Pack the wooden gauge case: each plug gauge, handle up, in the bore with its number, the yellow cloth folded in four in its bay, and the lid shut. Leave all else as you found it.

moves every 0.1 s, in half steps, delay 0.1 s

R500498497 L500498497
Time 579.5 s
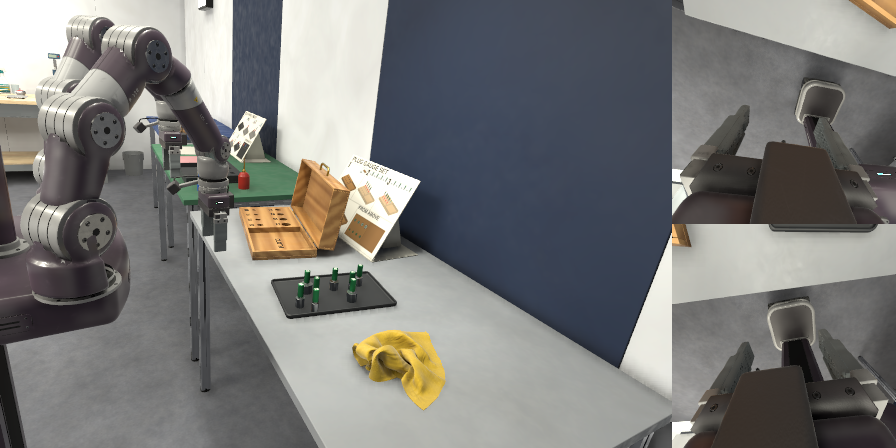C519 R436603492500600501551500414094e416498445 L381583572500600500552500415094e361491515

R500496497 L500494497
R499486498e500488500 L499486496e500488500
R498474497e500474500 L498472497e500474500
R498462497e500462500 L499460498e500462500
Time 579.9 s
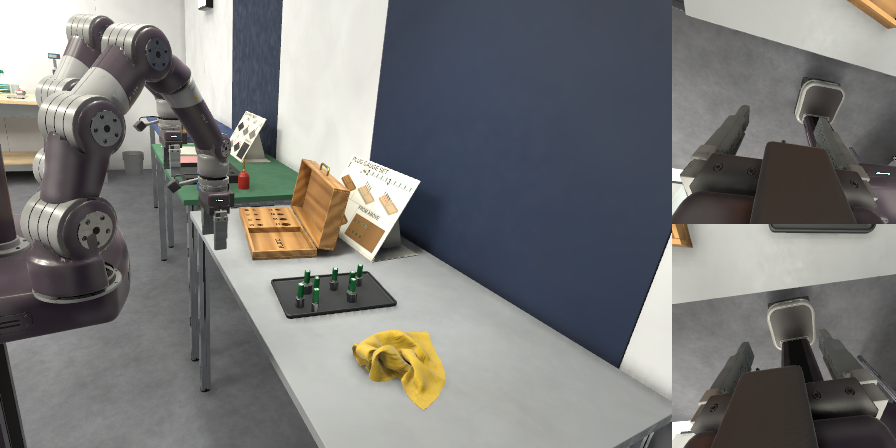C519 R436601492500600500551500414094e416497445 L382581572500600500552500415094e361491515

R499454496e499456498 L500452497e499458498
R500446497e498454494 L499446496e499456496
R500448497e498456494 L499448496e499456496
R500456497e500458500 L499456496e500458500
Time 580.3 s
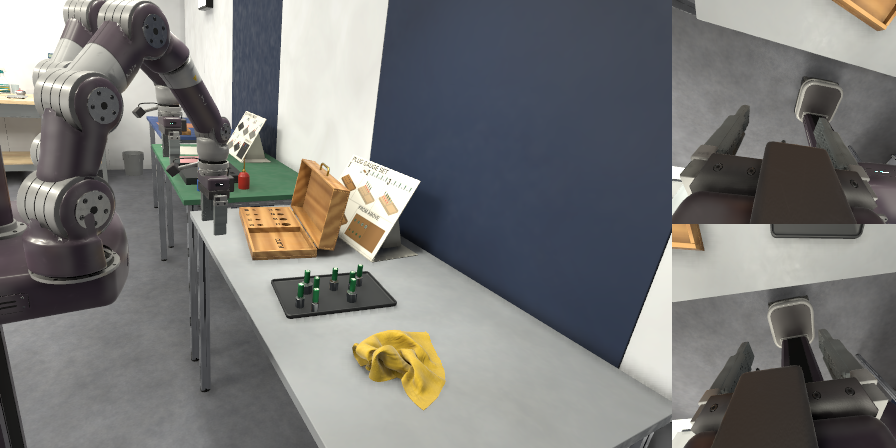C519 R436591492500600501551500414094e415488444 L381571572500600500552500415094e361482515

R499458496e500458500 L500456497e500458500
R499458498e500458500 L499458498e500458500
R499456498e500458500 L499458498e500458500
R499458496e500458500 L499456496e500458500
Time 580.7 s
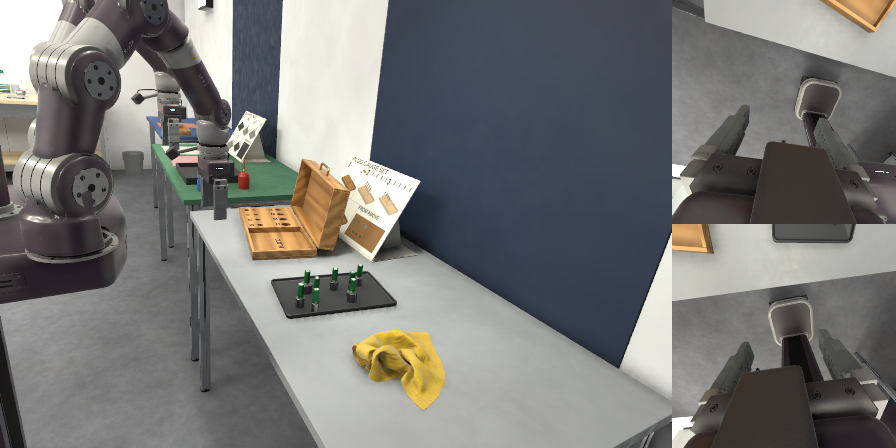C519 R436582492500600501551500414094e415480444 L381562572500600500552500415094e361473514

R499456496e500458500 L500454497e500458500
R499456496e500458500 L499456496e500458500
R500458497e501458502 L499458496e500458500
R500458497e501458502 L499456496e500458500
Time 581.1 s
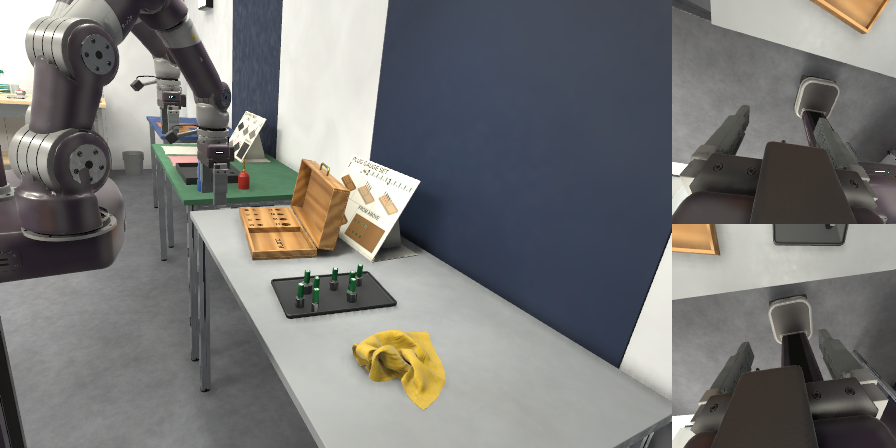C519 R436573492500600500551500414094e415471444 L381553572500600500552500415094e361464514

R499458498e500458500 L499456498e500458500
R499458498e500458500 L499456498e500458500
R499458496e500458500 L499458496e500458500
R499464496e501460502 L499462496e501458502
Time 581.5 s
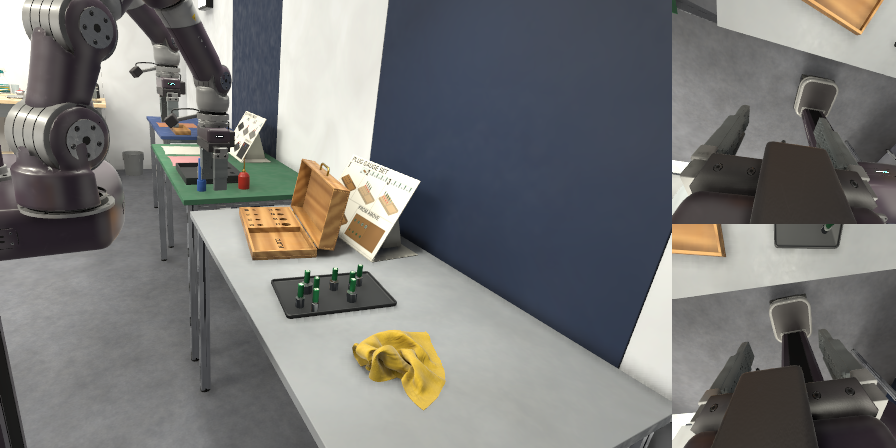C519 R436565492500600500551500414094e415462444 L381544572500600500552500415094e361455515

R499472496e502466506 L500472497e502464506
R500486497e502480506 L500486497e501480504
hold
hold
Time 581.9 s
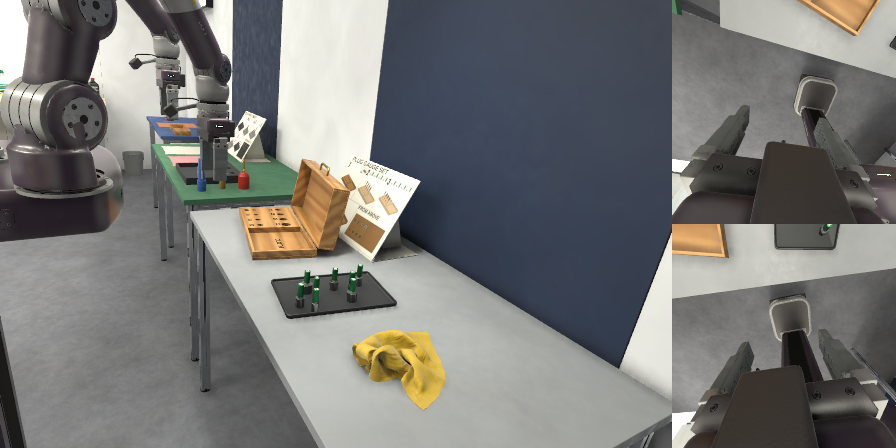C519 R436560492500600500551500414094e416455445 L381540572500600500552500415094e361448515

hold
R498496497
hold
B504501497
B513504491
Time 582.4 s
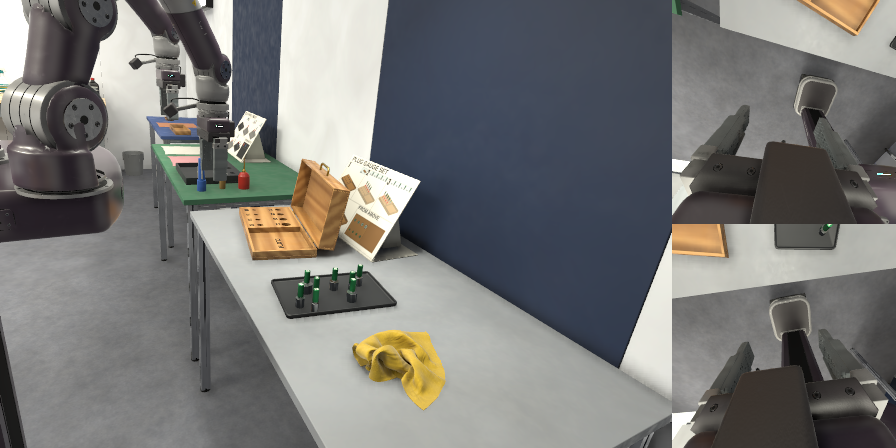C519 R436560492500600500551500414094e416455445 L381540572500600500552500415094e361448515

B525508482
B537511474
B547513467
B554515462
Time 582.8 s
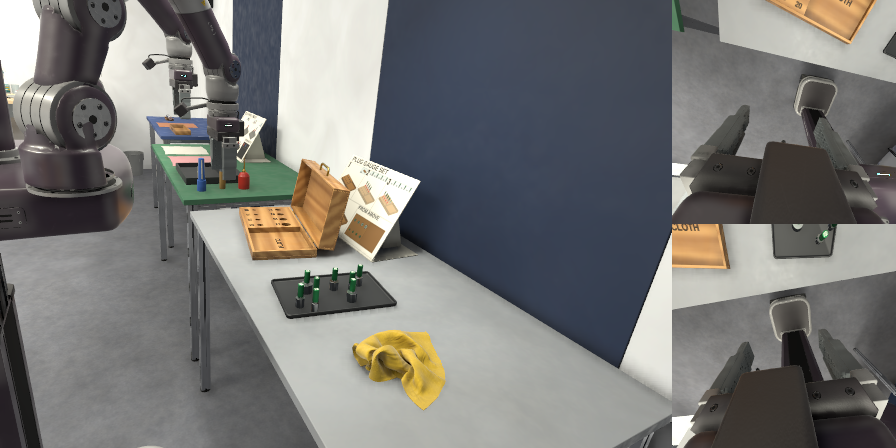C519 R443560495501600501547500412094e423455450 L393539577501600501548500412094e371448523

B559517458
B563518456
B563517456
B560516457
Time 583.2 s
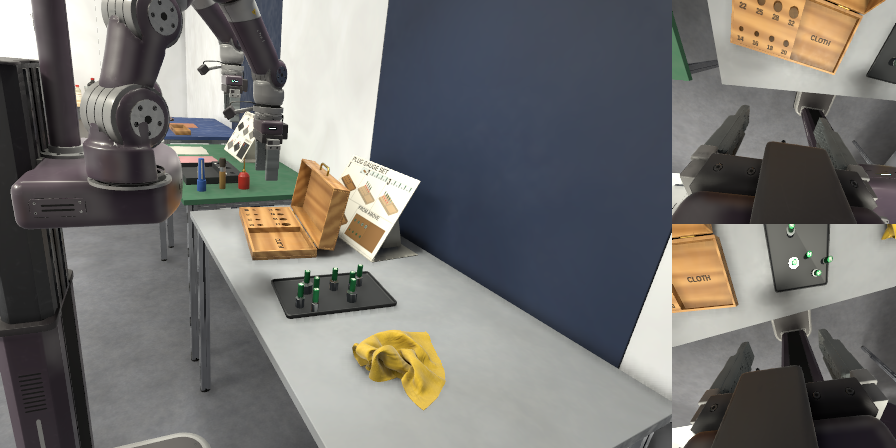C519 R468560504501600500536500407094e441455461 L428540592500600500537500407094e399448539

B556515460
B549514466
B540512472
B528509479
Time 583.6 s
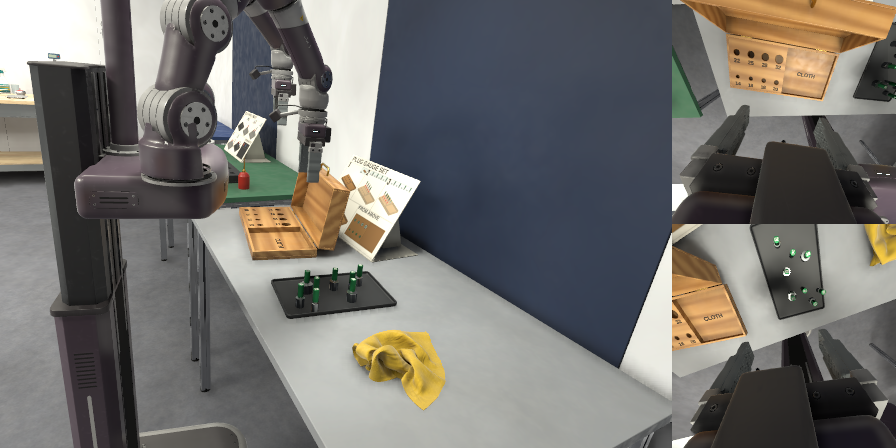C519 R493560509500600500525500403094e460455469 L464540601500600500526500403094e427448552

B516505488
hold
hold
R496498495
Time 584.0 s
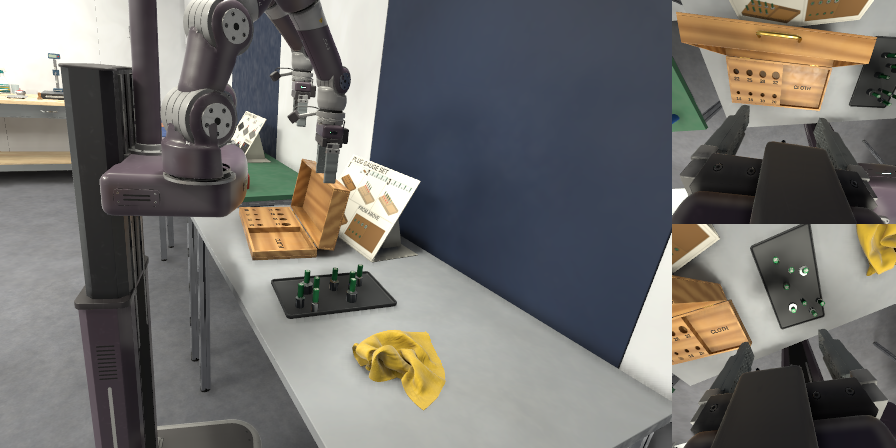C519 R501560510500600500521500402094e466455471 L475540603500600500522500402094e437448555

hold
hold
hold
hold
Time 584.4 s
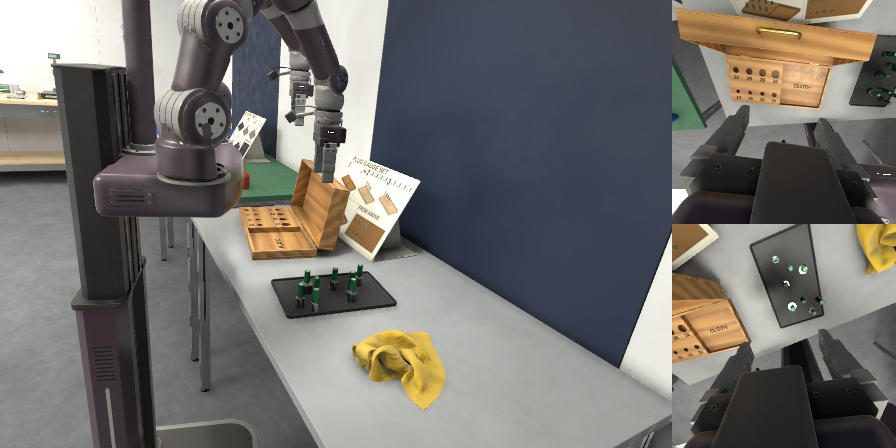C519 R500560509501600500521500402094e467455471 L474540603500600500522500402094e437448555

hold
hold
R502512472 L501512474500504497497
R508530447 L509530450501510496491
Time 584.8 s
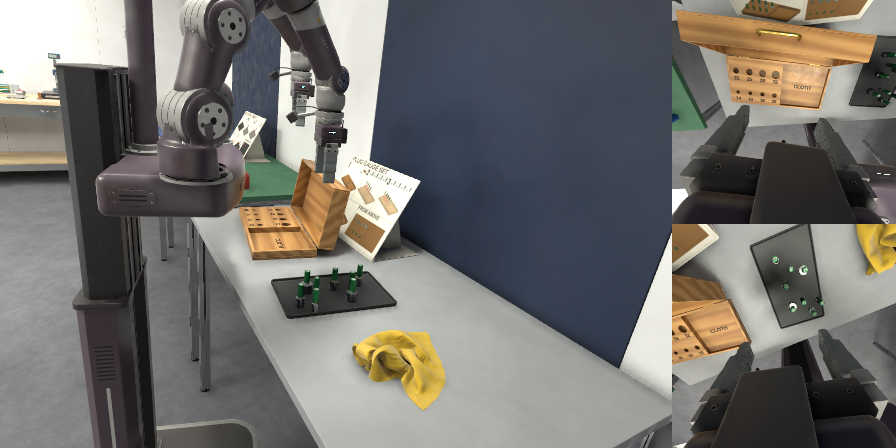C519 R500560509500600500521500402094e467455471 L475540603500600500522500402094e437448555

R513544423 L513546423502516494500
R515550410 L514556404505518493493
R516554401 L515564396506520492500
R516556401 L514566393507520493494
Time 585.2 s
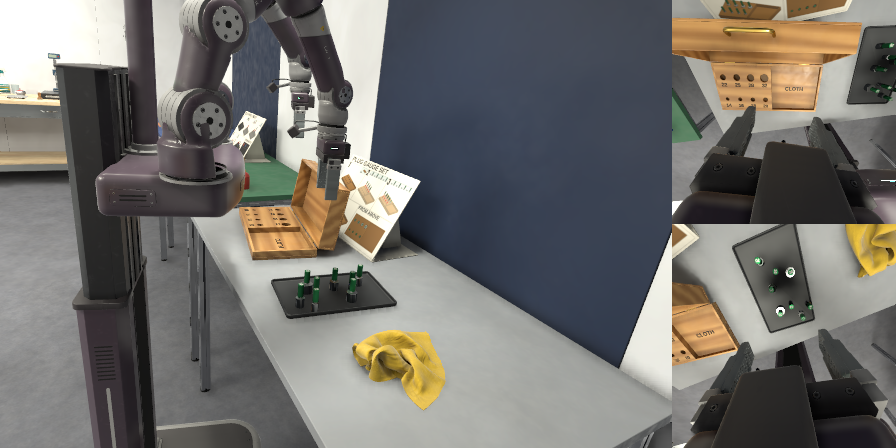C519 R503569496500600501521501402094e471456468 L477549589504600502512501401078e437448550

R515556403 L514566393507520493500
R515558403 L516566394509520491494
R516558401 L516568394506520487500
R516556401 L518568391500522486493
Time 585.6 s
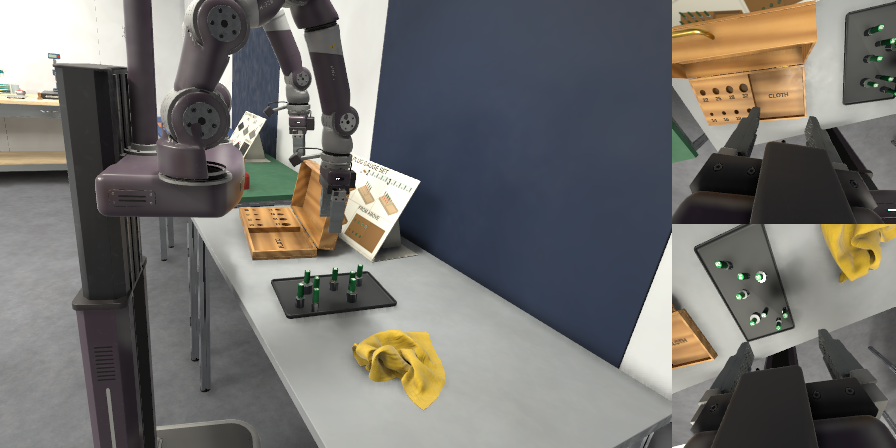C519 R507581475500600501521501402094e480461461 L481564567509599507498508400066e440450545

R515556403 L520566389494522484500e559530475
R516556404e528524471 L519566386490524483494e584532474
R516556404e548548439 L519568383487524481500e593542465
R516554408500498500500e553546435 L518572378485524482493e596556450
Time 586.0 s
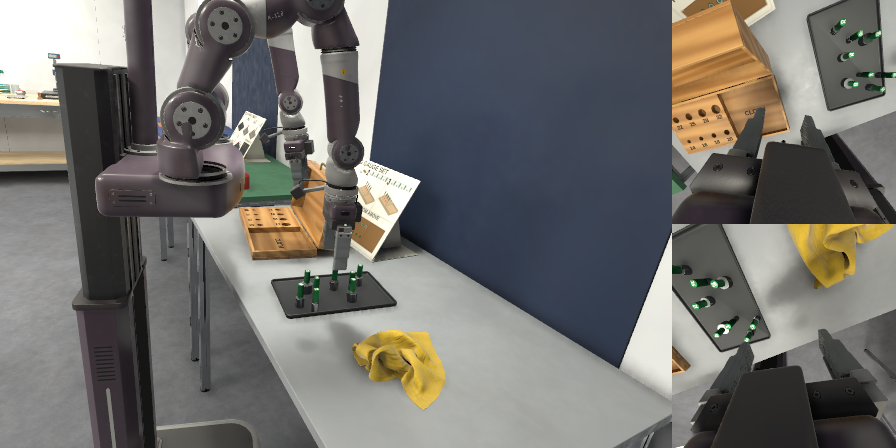C519 R510593455500600500521500402094e490469451 L486578545520598503482507402053e452456540

R513546423 L517570382484526484500
R510532444 L517568385485526487494
R504516471 L514566390488524486500
L513568394490522486496
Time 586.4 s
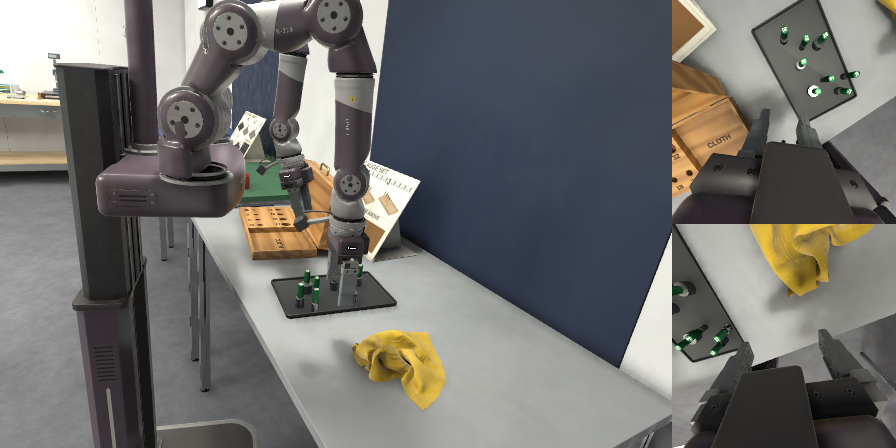C519 R514603439500600501522501402094e499477439 L490593520530595490466501406040e469469527

L513574409492520487500
L510580426494516488500
L506572457
L502554484498504496500
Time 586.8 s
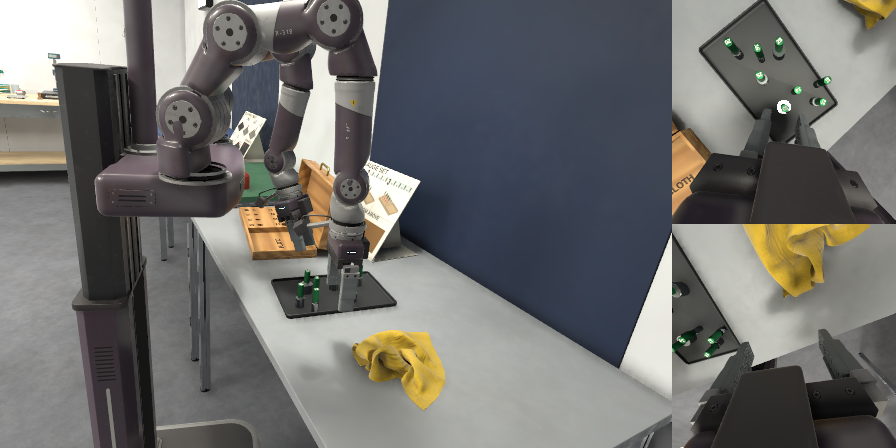C519 R514604438500600500522500402094e499478439 L493609501536591482453501412036e476487510

L498530499
hold
hold
hold
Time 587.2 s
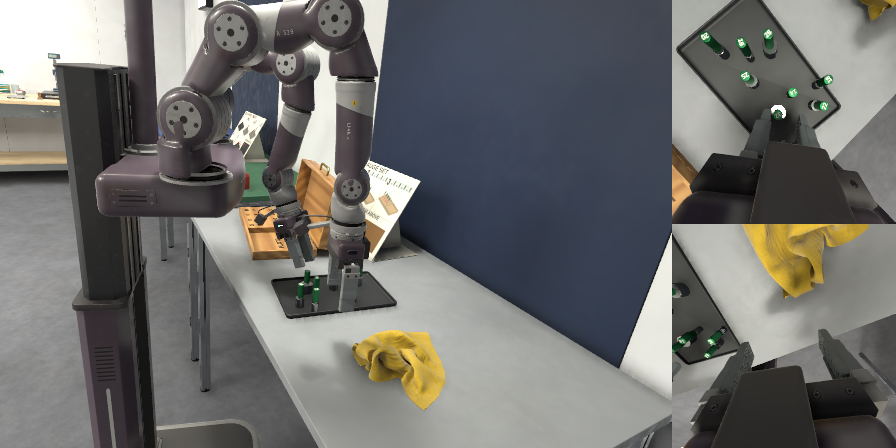C519 R514604438500600500522500402094e499478439 L493616498537591480452501412036e478495507

R497498500
hold
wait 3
R496496502
hold
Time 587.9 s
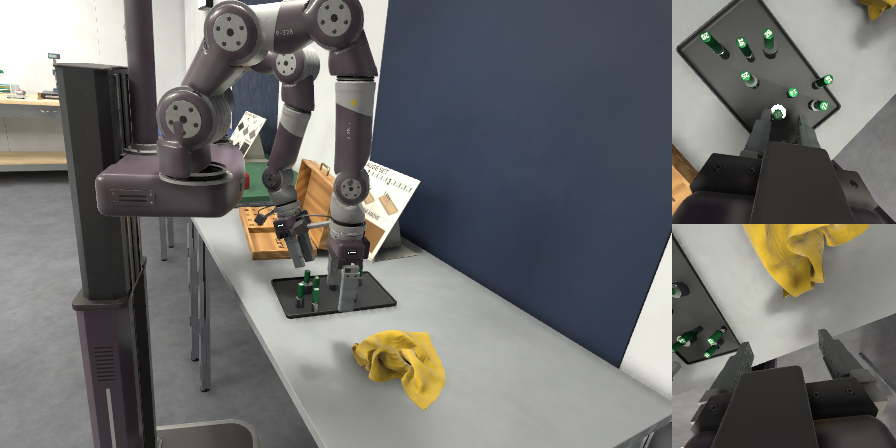C519 R514604438500600500522500402094e499478439 L493616498537591480452501412036e478495507

hold
hold
L503510507
L507526510
